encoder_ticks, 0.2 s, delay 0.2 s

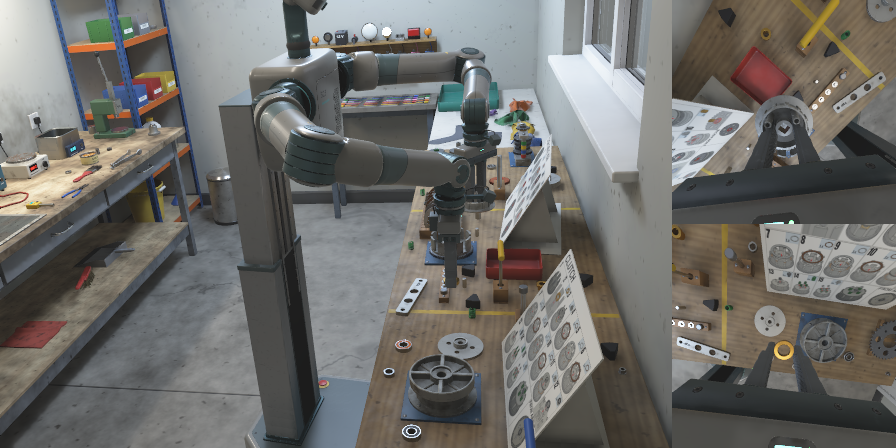R joints 98 62 -116 117 -96 72 49, 509 -366 228, -1 -1 -100, 11 -99 0, 35. L joints 86 34 -101 118 81 -80 49, 509 123 228, 0 0 -100, -59 -81 0, 29. Torso joints 918. Base. Camera 718 -1670 953, -31 86 -40, 95 30 -10
3161,2757,728,3380,961,2865,2601,35,3029,2431,900,3387,2968,1138,2604,29,918,0,0,2048

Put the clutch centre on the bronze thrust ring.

3160,2761,728,3377,961,2862,2595,24,3030,2426,900,3385,2969,1136,2606,18,918,-15,103,2096
